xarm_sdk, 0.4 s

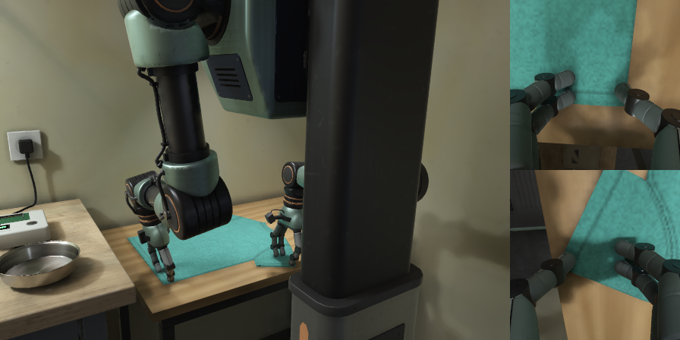R 313 -176 20, 5 11 -99, 100 0 5, 40, tips 0 -29 145, 12 28 147, -12 28 147. L 399 138 19, 4 -20 -98, -100 0 -4, 40, tips 0 29 145, 12 -28 146, -12 -28 146. Base. Camera -517 444 520, 82 -51 -24, -53 -85 1
right.set_servo_cartesian([312.9, -175.9, 19.6, 176.9, -6.4, 90.2])
right.set_gripper_position(268)
right.move_thumb(0.0, -29.0, 145.4)
right.move_index(11.5, 27.8, 146.6)
right.move_middle(-11.5, 27.8, 146.6)
left.set_servo_cartesian([399.0, 138.0, 19.2, -177.4, -11.3, -90.8])
left.set_gripper_position(268)
left.move_thumb(0.0, 28.9, 145.2)
left.move_index(11.5, -27.9, 146.2)
left.move_middle(-11.5, -27.9, 146.2)
base.move(0.0, 0.0, 0.0)

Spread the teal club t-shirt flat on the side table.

right.set_servo_cartesian([312.8, -176.7, 15.1, 176.4, -6.2, 90.3])
right.set_gripper_position(259)
right.move_thumb(0.0, -27.5, 145.9)
right.move_index(11.5, 25.8, 146.6)
right.move_middle(-11.5, 25.9, 146.6)
left.set_servo_cartesian([399.4, 138.0, 15.9, -177.2, -11.1, -90.7])
left.set_gripper_position(262)
left.move_thumb(0.0, 27.7, 145.7)
left.move_index(11.5, -26.6, 146.8)
left.move_middle(-11.5, -26.3, 147.1)
base.move(-0.1, 0.0, 0.0)
